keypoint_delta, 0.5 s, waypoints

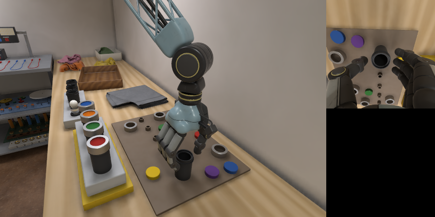R 73 378 433, 0 100 0, -90 0 -44, 71, tips 0 -48 176, 30 46 178, 0 46 178, -30 46 178. Camera 1279, 1 46 89, 100 -2 0

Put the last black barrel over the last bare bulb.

R499527499466500484535500517t500515500i500478500m500484500r500478500
